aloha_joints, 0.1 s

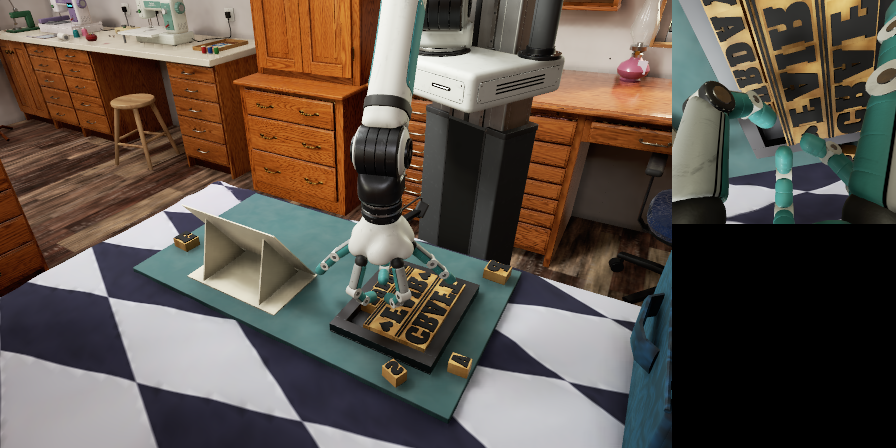R joints -41 53 91 2 36 -9, 490 381 68, -2 1 -100, 66 75 0, 33, tips 0 -25 133, 110 -36 132, 14 20 133, -14 20 133, -110 -36 131. Torso joints 741. Base. Camera 847 866 567, -42 -74 -52, -86 51 -4
[-0.716, 0.932, 1.589, 0.029, 0.624, -0.159, 0.21, 0.000, -0.025, 0.133, 0.110, -0.036, 0.132, 0.014, 0.020, 0.133, -0.014, 0.020, 0.133, -0.110, -0.036, 0.131, 0.741, 0.000, 0.000, 0.000]

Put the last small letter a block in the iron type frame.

[-0.748, 0.941, 1.558, 0.028, 0.637, -0.516, 0.21, 0.000, -0.024, 0.133, 0.112, -0.036, 0.130, 0.014, 0.019, 0.133, -0.014, 0.020, 0.133, -0.112, -0.036, 0.129, 0.741, 0.000, 0.000, 0.000]
